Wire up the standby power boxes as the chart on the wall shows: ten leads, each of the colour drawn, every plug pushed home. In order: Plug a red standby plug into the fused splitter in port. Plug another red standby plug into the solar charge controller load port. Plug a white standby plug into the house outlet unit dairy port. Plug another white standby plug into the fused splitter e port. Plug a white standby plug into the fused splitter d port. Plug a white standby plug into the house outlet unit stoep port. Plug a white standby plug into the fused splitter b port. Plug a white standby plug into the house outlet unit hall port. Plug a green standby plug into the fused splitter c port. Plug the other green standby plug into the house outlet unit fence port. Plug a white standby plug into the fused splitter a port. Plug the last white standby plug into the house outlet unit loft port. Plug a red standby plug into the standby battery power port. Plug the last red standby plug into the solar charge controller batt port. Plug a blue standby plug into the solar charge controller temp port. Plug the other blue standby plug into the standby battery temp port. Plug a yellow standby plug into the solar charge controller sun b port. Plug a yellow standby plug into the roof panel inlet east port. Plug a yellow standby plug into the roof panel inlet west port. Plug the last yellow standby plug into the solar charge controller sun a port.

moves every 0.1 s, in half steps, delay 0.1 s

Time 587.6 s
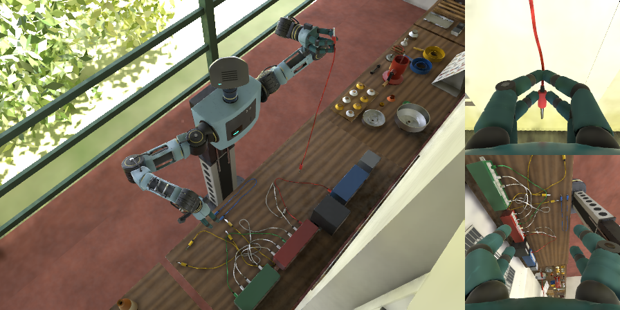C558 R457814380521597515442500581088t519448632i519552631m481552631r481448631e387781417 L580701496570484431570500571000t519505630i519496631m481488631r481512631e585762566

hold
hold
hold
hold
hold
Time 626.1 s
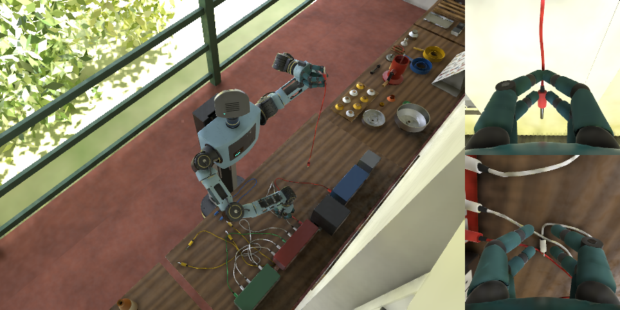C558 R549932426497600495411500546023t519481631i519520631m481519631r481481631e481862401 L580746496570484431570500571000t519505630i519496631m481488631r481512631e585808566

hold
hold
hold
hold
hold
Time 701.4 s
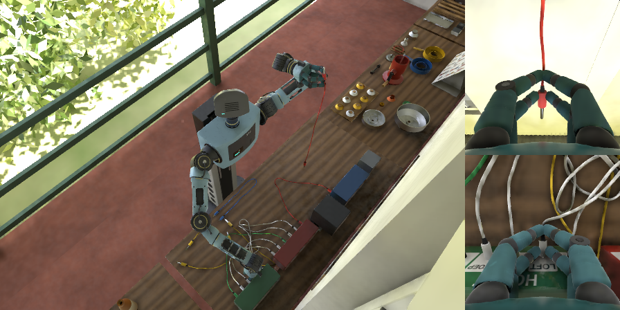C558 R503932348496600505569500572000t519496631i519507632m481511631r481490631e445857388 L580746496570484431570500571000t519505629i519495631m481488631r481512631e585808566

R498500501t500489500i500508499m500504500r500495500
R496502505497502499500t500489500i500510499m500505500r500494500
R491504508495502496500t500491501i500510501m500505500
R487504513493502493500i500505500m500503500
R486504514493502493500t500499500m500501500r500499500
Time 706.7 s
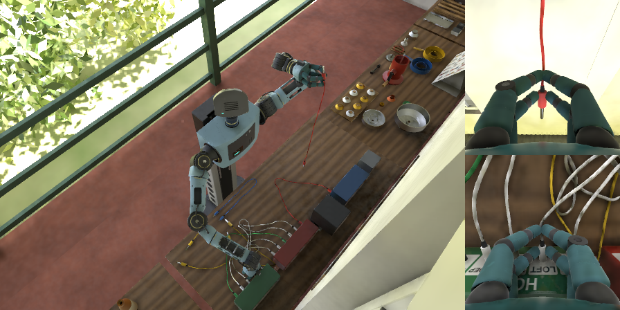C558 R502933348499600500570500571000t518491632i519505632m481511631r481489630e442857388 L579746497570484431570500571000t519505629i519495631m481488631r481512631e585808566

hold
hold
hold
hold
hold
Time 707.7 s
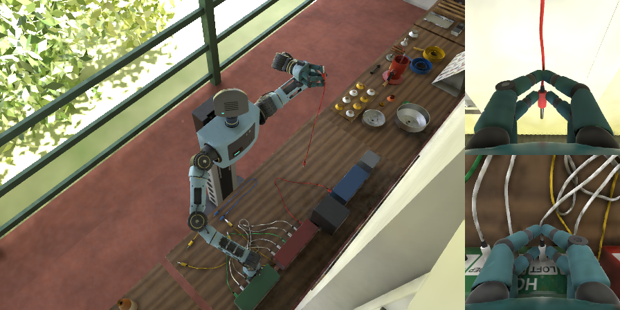C558 R502933348499600500570500571000t518491632i519505632m481511631r481489630e442857388 L579746497570484431570500571000t519505629i519495631m481488631r481512631e585808566

R498500501t500473502i500533501m500529502r500471503 L533544502507500507500
R500498500t500459500i500546499m500541500r500459501 L545560506514500514500
R496486505t500463499i500546498m500540499r500461499 L556578511523500523500
R491468511t500480497i500525496m500522497r500477497 L561590519529500529500
R475450524i500510498m500524497r500475497 L565600521532500534500
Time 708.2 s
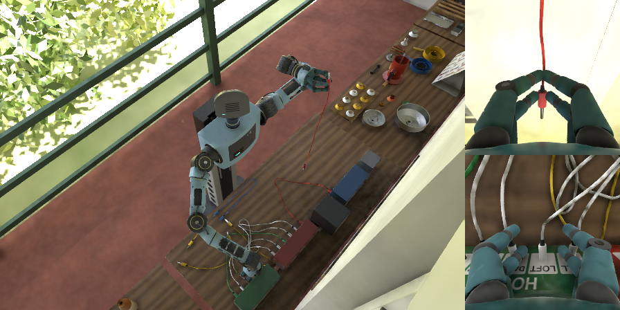C558 R502932348500600500570500571072t518455633i519543633m481533633r481467633e440857388 L587756497571493430570500571000t519505629i519495631m481488631r481512631e584815572

R456432542500498500500t501493498i500507498m500526496r500474496 L567606518533500535500
R434416556499486498500i500505499m500524496r500476496 L556608508533500535500
R443434548499484498500t500499500i500501500m500504499r500496499 L534580501525500527500
Rt500502500m500495501r500505501 L515546497
Rt500502501i500499501m500493502r500508502
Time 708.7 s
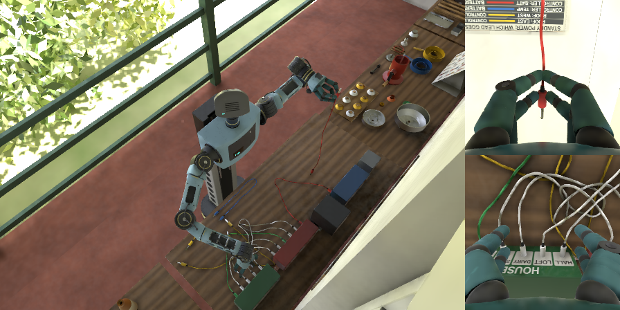C558 R494920355501600498567501574091t519446630i519553631m481560629r481440629e426850389 L599777499569524432570501571000t519505629i519495631m481488631r481512631e580823580

hold
Ri500499500
R498498504
Rm500499500
L497498502
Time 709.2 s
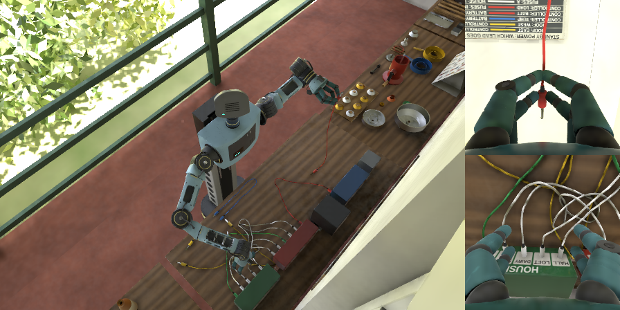C558 R493918356501600499565500576088t519448631i519552631m481553631r481448631e424849389 L600779498568528433570501571000t519505629i519495631m481488631r481512631e580823580

hold
hold
hold
hold
hold
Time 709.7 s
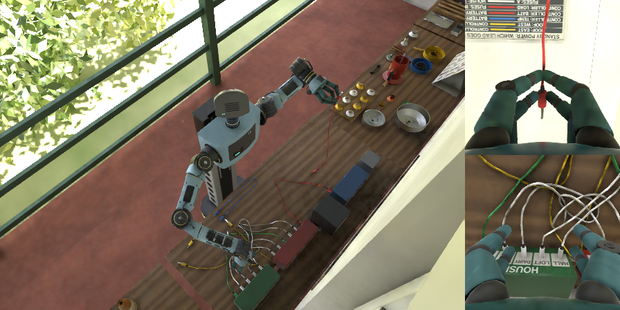C558 R493918357501600499565500576088t519448631i519552631m481552631r481448631e424849389 L600779498568528433570501571000t519505629i519495631m481488631r481512631e580823580

R488490511500496500500 L499508503502500503500
R478482517500492500500 L501516502505500504500
R471476525499490498500 L501524502507500507500
R466468528499484498500 L499530498508500509500
R450438536496458493500 L493554483514500514500
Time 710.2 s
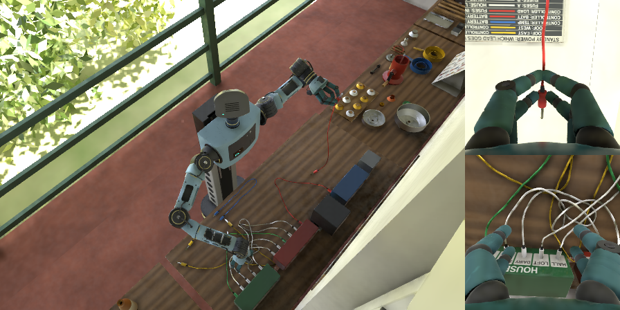C558 R490916359501600499563500578088t519448631i519552631m481552631r481448631e420847390 L600781498568531433570501571000t519505629i519495631m481488631r481512631e580823580

R434404545495428489500 L488582465521500520500
R421380551494404484500 L483602449524500525500
R414368555497392481500 L476610444525500527500
R413364556498388479500 L475614442528500527500
R413362556503388479500 L474614440528500527500
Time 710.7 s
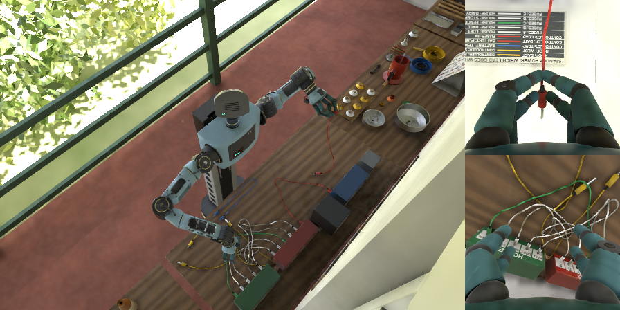C558 R478898367510599497520501598088t519448631i519552631m481552631r481448631e402833399 L598798491563548438570501572000t519505629i519495631m481488631r481512631e582823578

R414362555505394479500e430444593 L476614439529500529500
R418366553508402483500e445464583 L476614439527500530500
R426380547508426487500e460482566 L476614439529500529500e533496442
R437398540506450491500 L475616442529500529500
R454422531 L477618448530500530500
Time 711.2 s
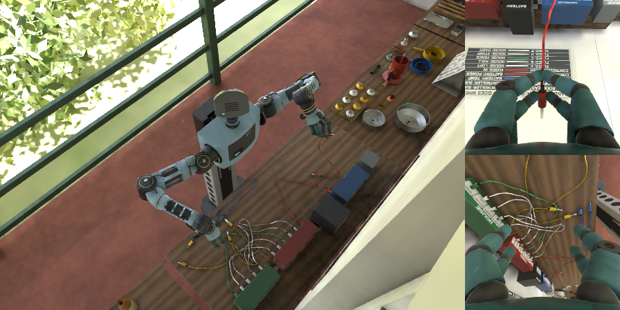C558 R462873377520598509456501590088t519448631i519552631m481552631r481448631e388820417 L593819480552568449570500572000t519505629i519495631m481488631r481512631e589822567

R465446523503488498500 L480622456531500532500t500485491i500525483m500528484r500472484
R481468515 L484624465532500534500t500492495i500516490m500520491r500480491
L488626472533502535500t500486492i500525484m500528485r500472485
R496492505 L489628476533502535500t500483490i500528480m500532481r500468481
L490630478533500535500t500482490
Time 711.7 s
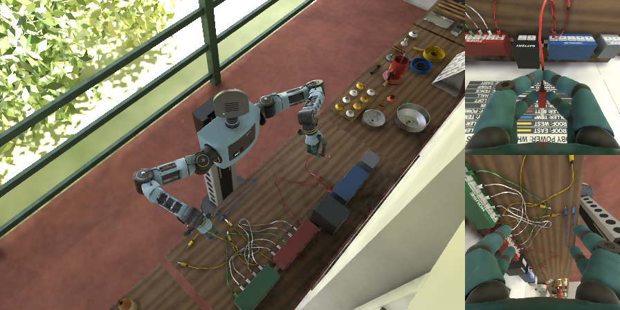C558 R454860382521597514442501582088t519448631i519552631m481552631r481448631e385819423 L589847469533589469570500572000t519506629i519496630m481488631r481512631e594825554

L488630479532500534500t500485492i500524484m500529484r500472484e512534453
L489630481530500530500t500492496i500515491m500520491r500480491e511534452
L489630481526500528500t500498499i500505496m500511496r500490496
L489632481523500523500t500502500i500501499m500506498r500494498
L489632481519500521500i500501499m500507498
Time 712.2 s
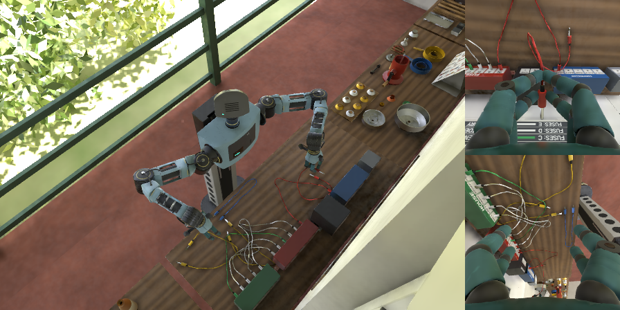C558 R454860382521597515442500582088t519448631i519552631m481552631r481448631e385819423 L587874465510599490570500572000t519506629i519495630m481487631r481512631e597832544

L489632481517500518500
L491632480
L494632480t500496499i500507497m500512495r500488496e494546466
L497630478t500489495i500518490m500524489r500477489
L502628477t500487493i500520487m500526486r500475486
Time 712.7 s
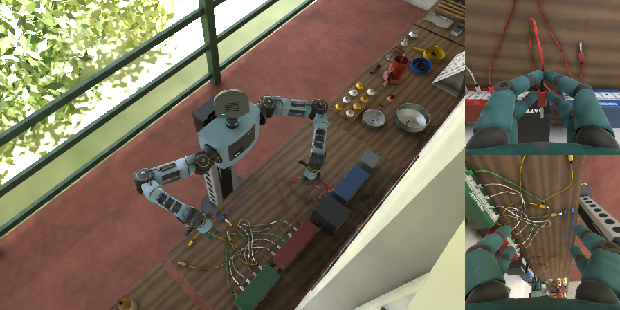C558 R454860382521597515442500582088t519448631i519552631m481552631r481448631e385819423 L585902460499600502570500572000t519508629i519495630m481486632r481512631e596842535

L507622474t500494497i500510494m500517492r500484493
L511614473t500488494i500518489m500525487r500476487
L515594473t499483491i500526482m500532480r500469481
L521572474
L520548477t500483491i500527482
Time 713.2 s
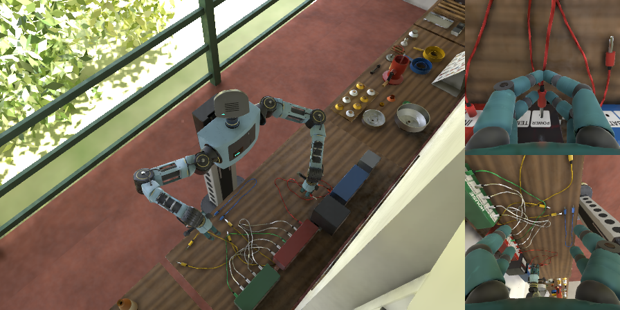C558 R454860382521597515442500582088t519448631i519552631m481552631r481448631e385819423 L586926455498600502570499572000t519506629i519496629m481487631r481512631e593852527

L518528483m500532481
L512514489t500483491r500469481
hold
hold
Lt500482491i500528482
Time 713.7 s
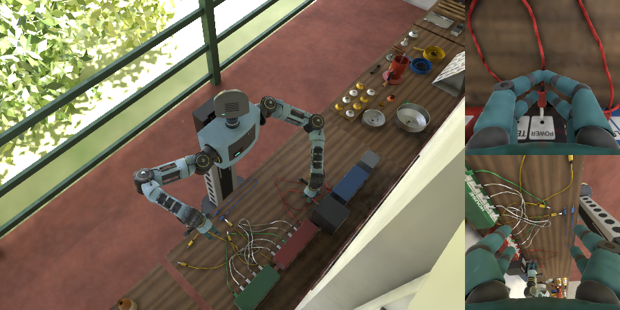C558 R454860382521597515442500582088t519448631i519552631m481552631r481448631e384819423 L589933451499600502570500572000t519506629i519496629m481488631r481512631e592855524

hold
Lt500483491i500527482
Lt500489494i500520488m500525487r500476487
Lt500483490i500527481m500532481r500469481
L502498503i500528481
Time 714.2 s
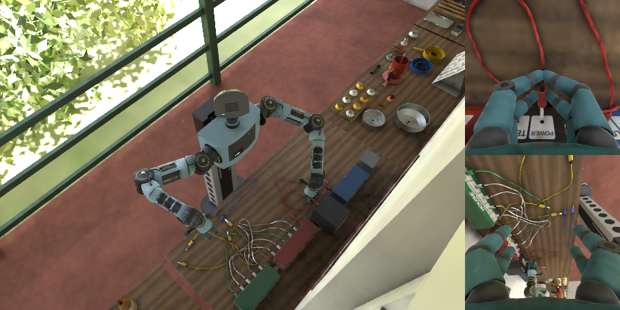C558 R454860382521597515442500582088t519448631i519552631m481552631r481448631e384819423 L589933451499600501570500572000t519505629i519495630m481488631r481512631e592855524

R501500504 L503498505
hold
hold
Lt500482490i500529481
hold
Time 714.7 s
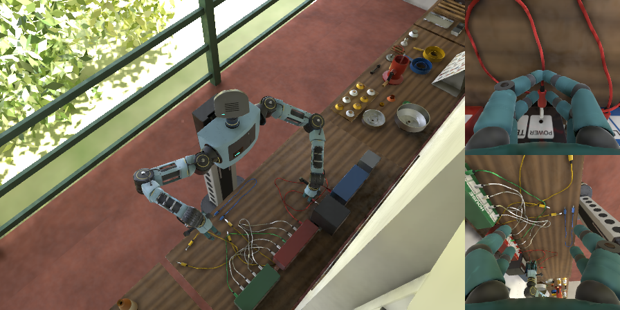C558 R454860382521597515442500582088t519448631i519552631m481552631r481448631e384819423 L589933451499600501570500572000t519505629i519495630m481488631r481512631e592855524

hold
hold
hold
hold
hold
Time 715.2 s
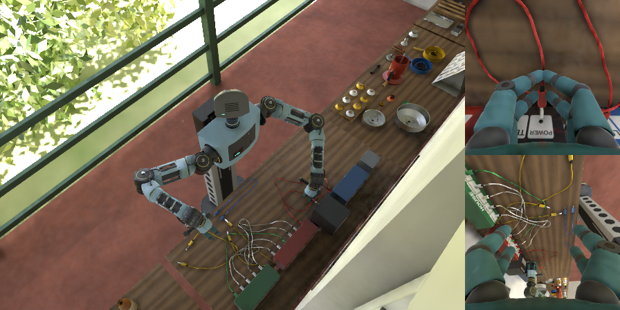C558 R454860382521597515442500582088t519448631i519552631m481552631r481448631e384819423 L589933451499600501570500572000t519505629i519496630m481488631r481512631e592855524

hold
hold
hold
hold
hold
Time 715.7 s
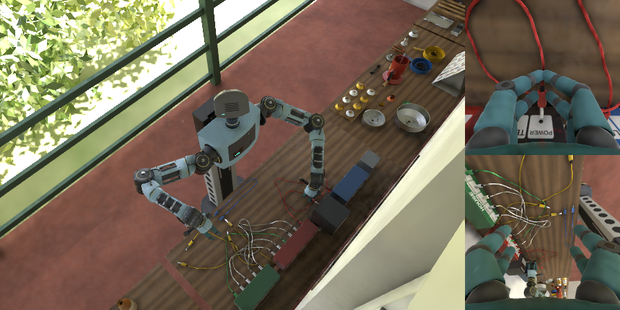C558 R454860382521597515442500582088t519448631i519552631m481552631r481448631e384819423 L589933451499600501570500572000t519505629i519496630m481488631r481512631e592855524

hold
L502498499
L504498495
L506498494
L506498494
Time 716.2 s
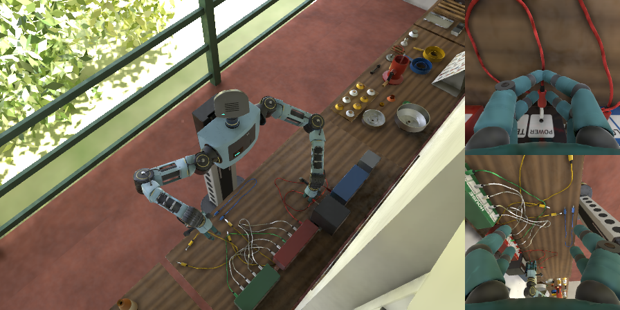C558 R454860383521597515442500582088t519448631i519552631m481552631r481448631e384819423 L590933451499600501570500572000t519505629i519496630m481488631r481512631e592855523

L508498494
L510498493
L511496491
L512494489
L512494489
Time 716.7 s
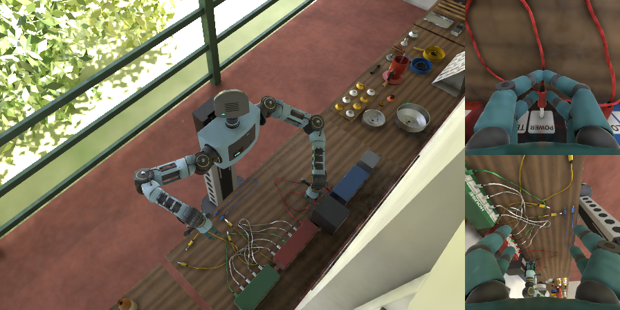C558 R454860383521597515442500582088t519448631i519552631m481552631r481448631e384819423 L591933449499600501570500572000t519505629i519496630m481488631r481512631e591855522

L512494489
L514496488
R501498502 L517496486
L519498485
L517500486
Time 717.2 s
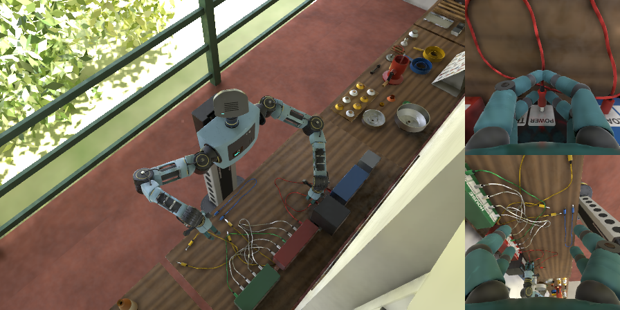C558 R454860383521597515442500582088t519448631i519552631m481552631r481448631e385819423 L594932447499600502570500572000t519505629i519496630m481488631r481512631e591855519

L519498485
L521500481
L523500480
L521500481
L515500487
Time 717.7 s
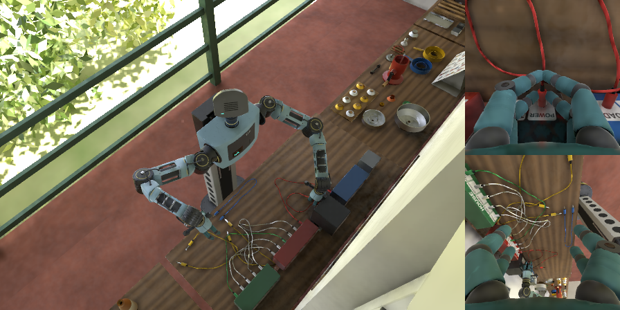C558 R454860383521597515442500582088t519448631i519552631m481552631r481448631e385819423 L596932444498600502570500572000t519505629i519496630m481488631r481512631e590855516

L513500491
Le501492490
hold
hold
hold
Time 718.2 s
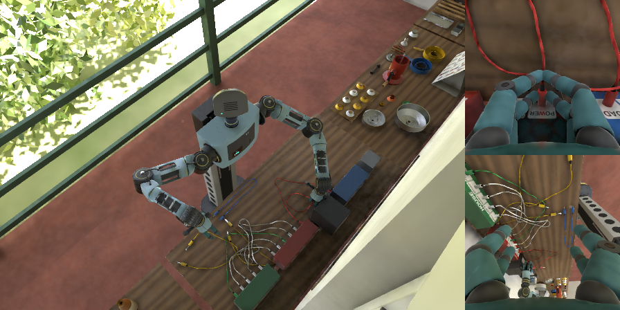C558 R454860383521597514442501582088t519448631i519552631m481552631r481448631e385819423 L596932444498600502570500572000t519505629i519496630m481488631r481512631e590855515

hold
hold
hold
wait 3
L507500496i500528481m500531481
L501500502t500490494i500519488m500523487r500478487
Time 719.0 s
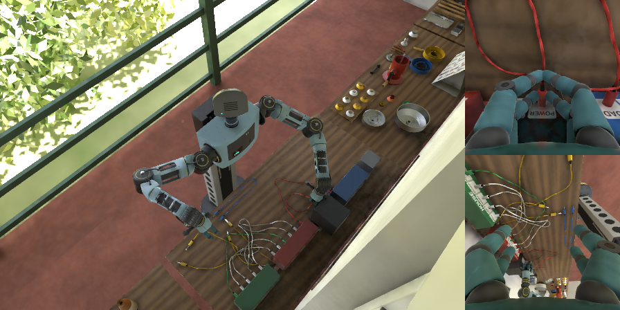C558 R454860383521597514442501582088t519448631i519552631m481552631r481448631e385819423 L596932444498600502570500572000t519505629i519496630m481488631r481512631e590854515

L501500502t500504500i500500497m500506496r500495496
L501498502t500514502i500485501m500493500r500508500
L499486503t500514502i500482501m500491500r500509500
L494472509i500485502m500491501r500509501
L478454524i500493500m500495500r500505500
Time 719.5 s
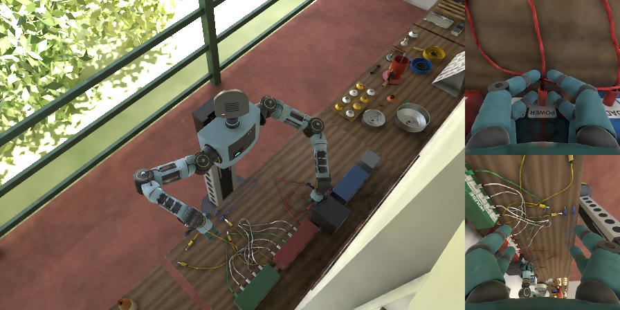C558 R454860382521597515442500582088t519448631i519552631m481552631r481448631e385819423 L596931444499600501570500572015t519517631i519485630m481483631r481517631e590854516

R499498506500500500500 L466444542500496500500i500498500m500499500r500501500
L473452567501470502500
L491466583501440502500
L511482581501414502500
L525492570501400502500
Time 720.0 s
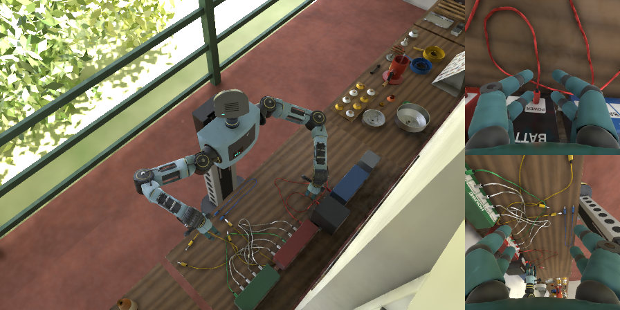C558 R454860382521597515442500582088t519448631i519552631m481552631r481448631e385819423 L592922453499600501560500580026t519521631i519479631m481479631r481521631e594850527

L533498557501392504500e504492553
L535500549499388503500
L537500545499388503500
L536500546501388502500
L536500546501388502500
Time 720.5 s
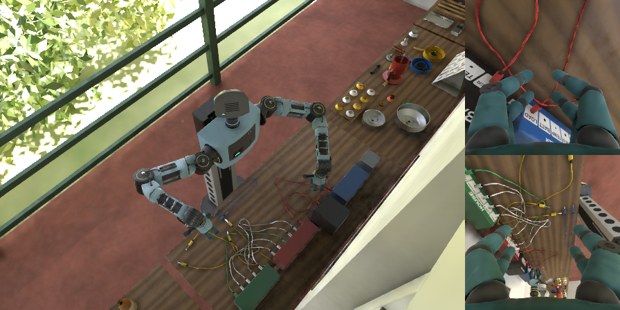C558 R454860382521597515442500582088t519448631i519552631m481552631r481448631e385819423 L598922464498600499489500599026t519521631i519479631m481479631r481521631e595849539

L536500546500388500500
L537498545498388501500
L537500545498388501500
L537500545498388501500e496490537
L537504545500390500500
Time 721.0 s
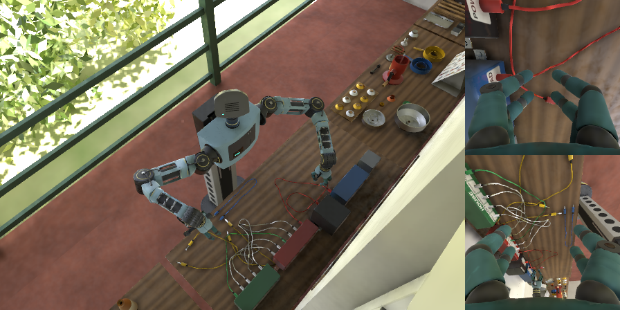C558 R454860382521597515442500582088t519448631i519552631m481552631r481448631e385819423 L606922473498600497422500562026t519521631i519479631m481479631r481521631e594849548

L537508545499390498500
L537518545499392498500
L537532545499406498500
L533544543500426500500
L525546534500454500500
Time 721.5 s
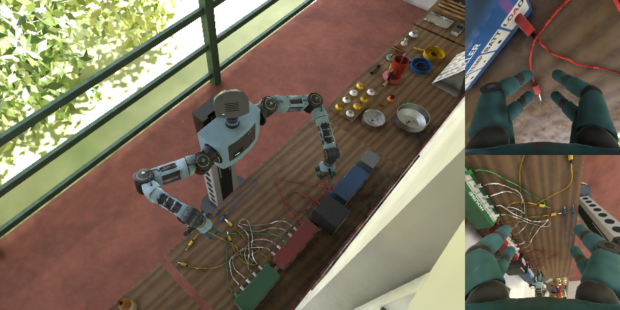C558 R454860383521597515442500582088t519448631i519552631m481552631r481448631e385819423 L614924482501600496400500491026t519521631i519479631m481479631r481521631e592848555

L518540524
L509526513
hold
hold
hold
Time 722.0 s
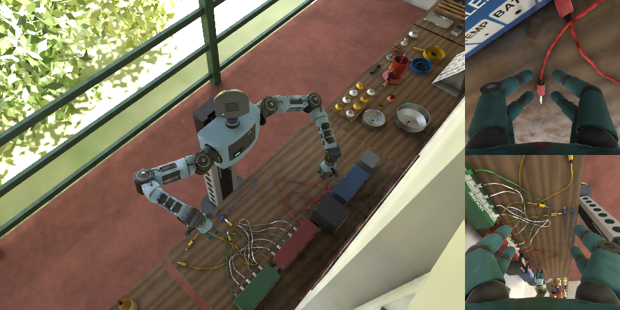C558 R455860383521597515442500582088t519448631i519552631m481552631r481448631e385819423 L617932486501600496404500471026t519521631i519479631m481479631r481521631e592850556

hold
L499508503
L501518504
L502530506499500498500
L502534506497498499500
L499534506
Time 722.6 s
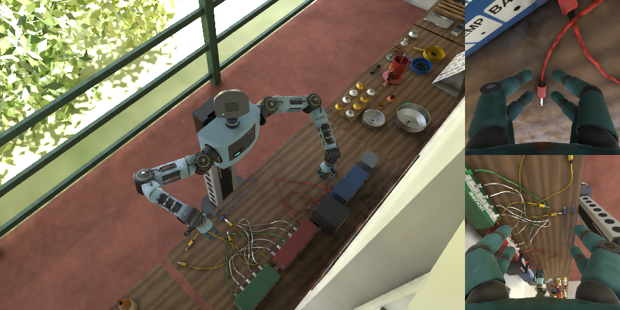C558 R454860383521597515442500582088t519448631i519552631m481552631r481448631e385819423 L618934487501600496404500471026t519521631i519479631m481479631r481521631e592851555

L499528503
L498522501
L498514501
hold
hold
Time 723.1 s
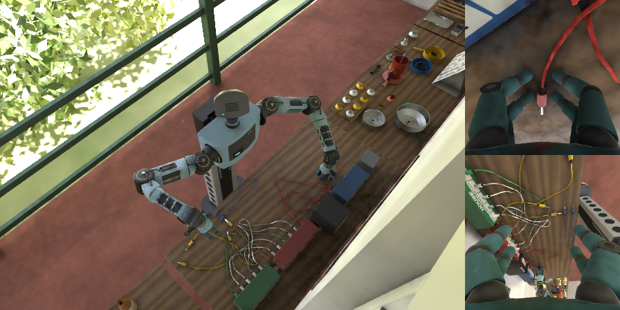C558 R455860383521597515442500582088t519448631i519552631m481552631r481448631e385819423 L618940487501600495404500470026t519521631i519479631m481479631r481521631e591853554

hold
Lt500495500i500504500m500505500r500496500
hold
Lt500495500i500504500r500495500
Lt500495500i500504500m500505500r500495500
Lt500495500i500504500m500505500r500495500
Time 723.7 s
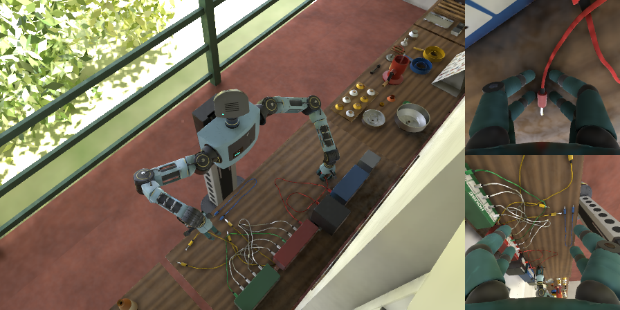C558 R454860383521597515442500582088t519448631i519552631m481552631r481448631e385819422 L618940487502600495404500470018t519516631i519482631m481481631r481518631e591853554

Lt500495500i500504500m500505500r500495500
Lt500495500i500504500m500505500r500495500
Lt500495500i500504500m500506500r500495500
Lt500495500i500504501m500501500r500501500
Lt499495500i500504501
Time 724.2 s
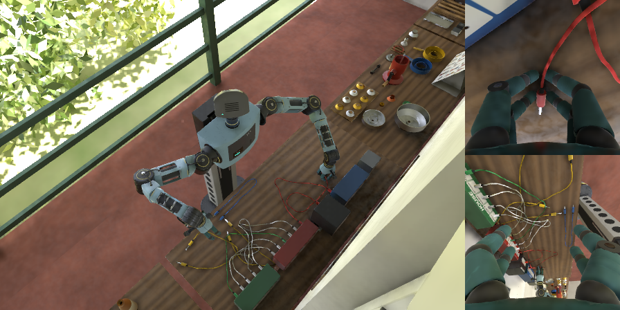C558 R454860383521597515442500582088t519448631i519552631m481552631r481448631e385819422 L618940487502600495404500471004t519508631i519488631m481484632r481512631e591853554

Lt499495500i500505500m500501499
Lt500495500i500506500
Li500507499
Li500508499m500501500
Li500509498
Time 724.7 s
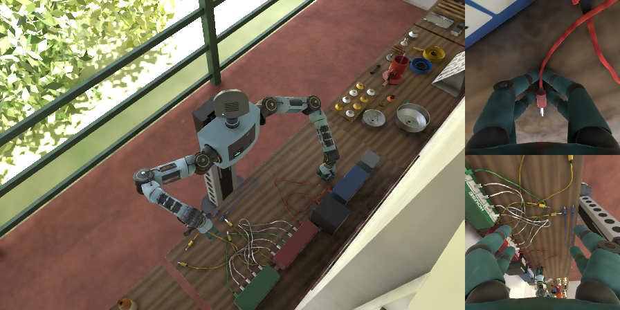C558 R454860383521597515442500582088t519448631i519552631m481552631r481448631e385819422 L618940487502600495404500471000t519504633i519490633m481484631r481513631e591853554

Lt500489495i500516493m500512496r500489496
Lt500481489i500527484m500523489r500477489
Lt500475484i500535476m500531482r500469482
Lm500530483
Lt500477486
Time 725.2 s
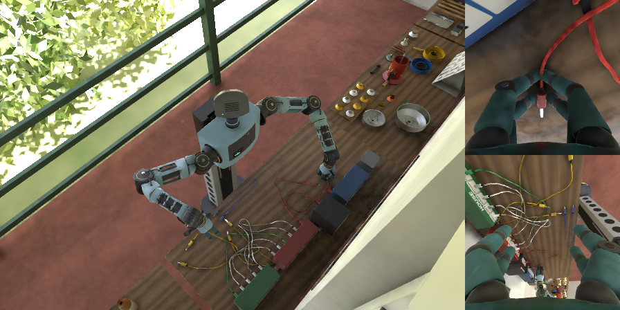C558 R454860383521597515442500582088t519448631i519552631m481552631r481448631e385819422 L618940487502600495404500470000t519503632i519492633m481487630r481511630e591853555

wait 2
L498488504
L496474505
L486452514500506500500
L472440523500516500500
L459446535502544499500e494458545
